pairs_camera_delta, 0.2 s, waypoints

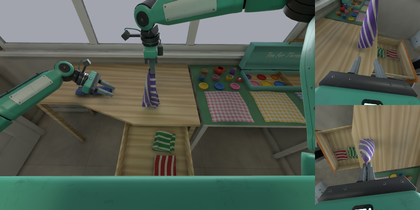R -21 -154 555, 3 60 80, 1 -80 60, 2. L -236 -72 648, 82 36 45, 0 79 -62, 40. Base. Head 0 52. Camera 1394, 0 -61 -79

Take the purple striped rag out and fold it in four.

R: position x=+4 y=-1 z=-1 rotation rx=-0.1 ry=+7.1 rz=-4.9 grip=-2 | L: position x=+0 y=+0 z=+0
